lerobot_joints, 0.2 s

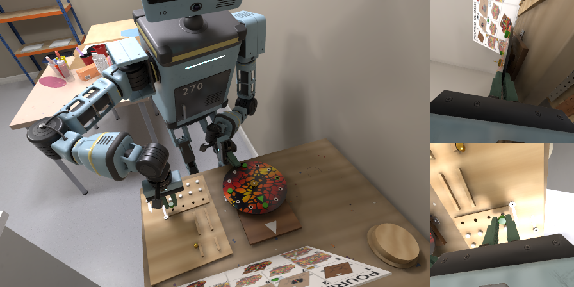R joints 96 65 -84 114 -100 85 -118, 438 -328 55, 1 0 -100, -22 -98 -1, 17. L joints 24 4 -64 105 -80 -61 -13, 413 -47 34, 100 -8 0, 0 -1 -100, 6. Torso joints 447. Base. Camera 873 -361 685, -65 33 -69, 51 85 -8
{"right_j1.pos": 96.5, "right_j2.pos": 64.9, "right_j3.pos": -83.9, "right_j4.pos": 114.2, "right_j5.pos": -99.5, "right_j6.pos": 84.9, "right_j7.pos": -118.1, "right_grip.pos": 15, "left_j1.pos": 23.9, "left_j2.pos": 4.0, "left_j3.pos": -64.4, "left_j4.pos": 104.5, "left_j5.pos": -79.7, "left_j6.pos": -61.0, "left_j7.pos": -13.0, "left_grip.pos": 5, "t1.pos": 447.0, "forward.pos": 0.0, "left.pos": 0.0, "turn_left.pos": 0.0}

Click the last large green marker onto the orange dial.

{"right_j1.pos": 99.2, "right_j2.pos": 62.0, "right_j3.pos": -81.9, "right_j4.pos": 114.3, "right_j5.pos": -97.0, "right_j6.pos": 89.2, "right_j7.pos": -115.6, "right_grip.pos": 7, "left_j1.pos": 23.9, "left_j2.pos": 4.0, "left_j3.pos": -64.3, "left_j4.pos": 104.5, "left_j5.pos": -79.4, "left_j6.pos": -61.0, "left_j7.pos": -12.8, "left_grip.pos": 0, "t1.pos": 447.0, "forward.pos": -0.1, "left.pos": 0.0, "turn_left.pos": 0.0}
